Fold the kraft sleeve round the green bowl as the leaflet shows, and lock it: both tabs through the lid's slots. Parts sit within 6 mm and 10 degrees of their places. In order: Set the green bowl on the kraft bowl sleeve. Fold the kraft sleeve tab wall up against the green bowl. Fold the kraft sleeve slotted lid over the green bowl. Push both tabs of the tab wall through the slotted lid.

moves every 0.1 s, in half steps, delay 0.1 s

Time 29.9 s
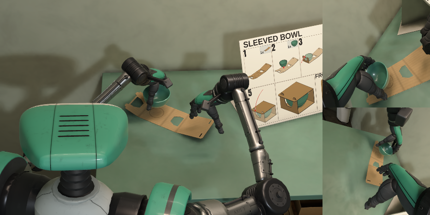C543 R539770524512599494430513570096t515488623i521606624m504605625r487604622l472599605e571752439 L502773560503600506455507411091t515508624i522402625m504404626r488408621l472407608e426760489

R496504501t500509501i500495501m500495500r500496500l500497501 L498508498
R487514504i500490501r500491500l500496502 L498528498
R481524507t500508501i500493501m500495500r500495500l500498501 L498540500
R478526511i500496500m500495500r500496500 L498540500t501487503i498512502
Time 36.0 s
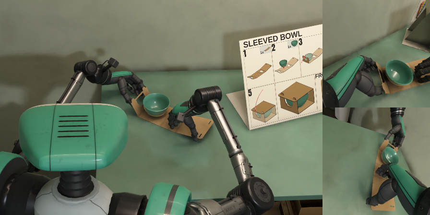C543 R523788532512599495429512570083t515498625i521596625m504596625r487597622l472596607e563760444 L485783569555578468456495411059t516490624i521416625m504416625r488415622l472413609e412765489

Ri500501501
hold
L500500502
Ri501502500 Lt499500500
Ri501501499
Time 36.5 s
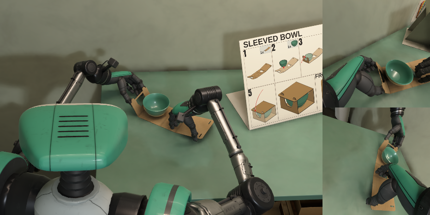C543 R523788532512599495429512570083t515498625i521596626m504596626r487597622l472596607e563760444 L485783569555578469456495410059t516490624i521416625m504416625r488415622l472413609e412765489

R502506498i501502499
R507490495
R517470492500500500500i500501499
R542456486501500504500i499499500
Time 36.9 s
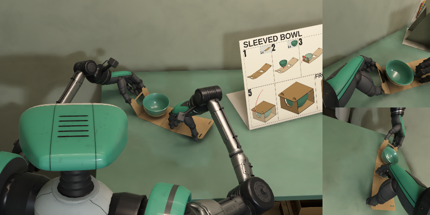C543 R523788532512599494429513569084t515498625i522597625m504596626r487597622l472596607e563759444 L485783570555578469456495410059t515490624i521416625m504416625r488415622l472413609e412765489

R568458478503500507500i499498500
R583474474503500507500
R591490473503500507500
R593500475503500507500
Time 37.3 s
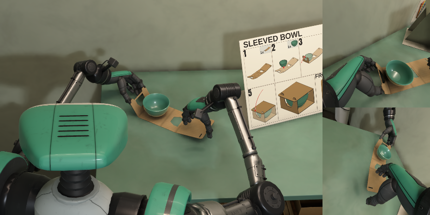C543 R536780528508600497429508570083t515498625i521596625m504595626r487597622l472596607e569757438 L485783570555578469456495411059t515490624i521416625m504416625r488415622l472413609e412765489

R588506476503500505500 Lt501500500
R572514480501500504500
R553522485501500504500
R527530492
